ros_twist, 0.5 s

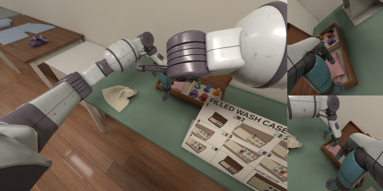R 536 74 297, 4 1 -100, 98 18 4, 44, tips 21 14 153, 22 102 154, 9 55 93. L 814 159 119, 12 -3 -99, 3 100 -3, 42, tips 21 -15 153, 22 -101 154, 9 -54 93. Base. Head 22 49. Camera 182 30 652, 61 25 -76, 38 -93 0

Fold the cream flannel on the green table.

right_twist: {linear: {x: -0.008, y: 0.136, z: -0.099}, angular: {x: 0.00, y: -0.01, z: -0.05}}
right_gripper: {position: 0.043}
right_thumb: {thumb_x: 0.000, thumb_y: 0.000, thumb_z: 0.000}
right_index: {index_x: 0.000, index_y: 0.000, index_z: 0.000}
right_middle: {middle_x: 0.000, middle_y: 0.000, middle_z: 0.000}
left_twist: {linear: {x: -0.094, y: 0.208, z: 0.000}, angular: {x: -0.04, y: 0.07, z: 0.25}}
left_gripper: {position: 0.043}
left_thumb: {thumb_x: 0.000, thumb_y: 0.000, thumb_z: 0.000}
left_index: {index_x: 0.000, index_y: 0.000, index_z: 0.000}
left_middle: {middle_x: 0.000, middle_y: 0.000, middle_z: 0.000}
cmd_vel: {linear: {x: 0.000, y: 0.000}, angular: {z: 0.000}}
head: {pan: 0.00, tilt: 0.00}
